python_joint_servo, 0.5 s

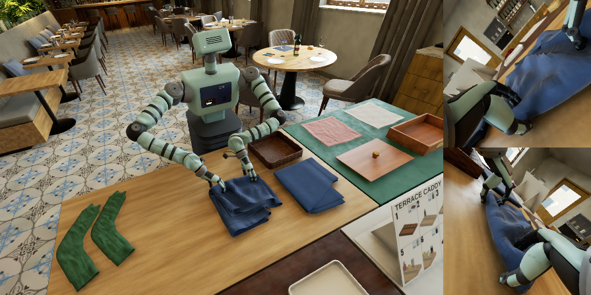R joints 62 64 -81 106 36 -25 58, 513 -164 19, 17 14 -98, 75 62 22, 54, tips 12 5 104, 18 72 106, 4 71 105. L joints 65 23 -77 96 47 -110 134, 509 9 18, 21 5 -98, -96 -18 -22, 40, tips 13 -15 104, 17 -65 105, 4 -69 105. Torso joints 243. Base. Camera 1213 -355 853, -75 24 -62, 36 93 -6
right.servo_j([1.075, 1.126, -1.421, 1.844, 0.629, -0.439, 1.017])
right.gripper.move(0.054)
right.move_thumb(0.012, 0.005, 0.104)
right.move_index(0.018, 0.072, 0.106)
right.move_middle(0.004, 0.071, 0.105)
left.servo_j([1.133, 0.405, -1.350, 1.672, 0.814, -1.928, 2.347])
left.gripper.move(0.040)
left.move_thumb(0.013, -0.015, 0.104)
left.move_index(0.017, -0.065, 0.105)
left.move_middle(0.004, -0.069, 0.105)
torso.move(0.243)
base.move(0.000, 0.000, 0.000)

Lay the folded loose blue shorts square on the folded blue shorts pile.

right.servo_j([1.058, 1.123, -1.408, 1.842, 0.611, -0.436, 1.021])
right.gripper.move(0.049)
right.move_thumb(0.013, 0.008, 0.104)
right.move_index(0.018, 0.070, 0.105)
right.move_middle(0.004, 0.070, 0.106)
left.servo_j([1.132, 0.404, -1.352, 1.674, 0.810, -1.932, 2.351])
left.gripper.move(0.052)
left.move_thumb(0.013, -0.007, 0.104)
left.move_index(0.017, -0.072, 0.105)
left.move_middle(0.004, -0.070, 0.105)
